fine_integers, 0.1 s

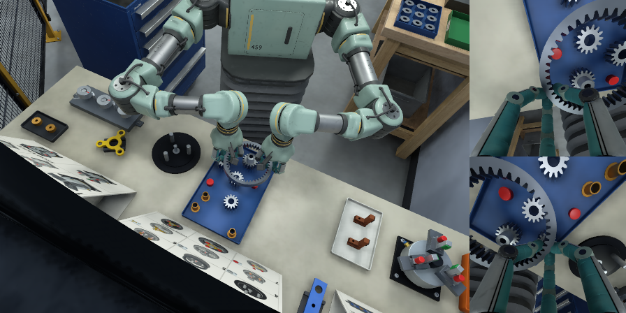R 426 -131 85, 0 0 -100, -27 -96 0, 7, tips 0 -16 147, 8 7 144, -5 7 144. L 455 19 84, 0 0 -100, -13 -99 0, 6, tips 0 17 146, 4 -6 144, -7 -5 145. Base. Camera 928 -152 896, -52 5 -85, -1 100 7
42599,-13073,8497,-31126,4220,27,728,0,-1604,14660,831,677,14423,-487,655,14423,45526,1858,8398,-31314,2007,67,646,0,1735,14619,378,-616,14377,-747,-522,14457,0,0,0

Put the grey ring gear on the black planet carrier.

42670,-12837,8660,-31124,4200,-20,0,0,589,13365,113,-1114,13517,-289,-951,13901,45591,1787,8577,-31342,1998,24,0,100,-104,13617,-1005,957,13003,-139,1069,13755,1,-133,-129
